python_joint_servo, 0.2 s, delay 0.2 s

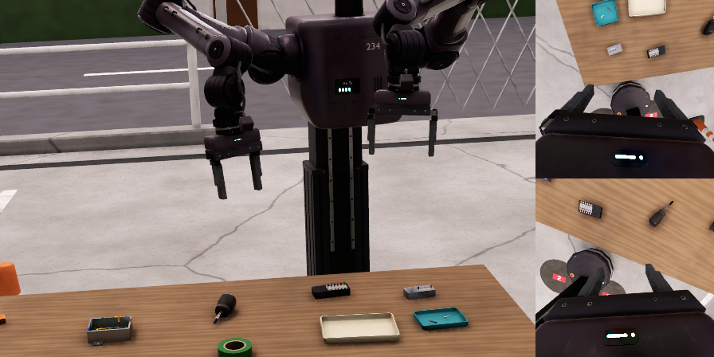R joints -25 122 18 109 -62 24 110, 457 -371 216, 9 9 -99, 33 -94 -5, 74. L joints 127 1 -118 78 -65 38 147, 533 -42 288, 9 -7 -99, -38 -93 3, 110. Torso joints 752. Camera 2233 -666 730, -95 19 -26, 21 98 -4
right.servo_j([-0.433, 2.135, 0.311, 1.903, -1.082, 0.427, 1.914])
right.gripper.move(0.074)
left.servo_j([2.214, 0.015, -2.060, 1.355, -1.133, 0.655, 2.559])
left.gripper.move(0.110)
torso.move(0.752)

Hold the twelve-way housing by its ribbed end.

right.servo_j([-0.709, 2.235, 0.414, 1.740, -0.708, 0.558, 1.435])
right.gripper.move(0.056)
left.servo_j([2.075, 0.013, -2.112, 1.343, -0.717, 0.519, 2.082])
left.gripper.move(0.070)
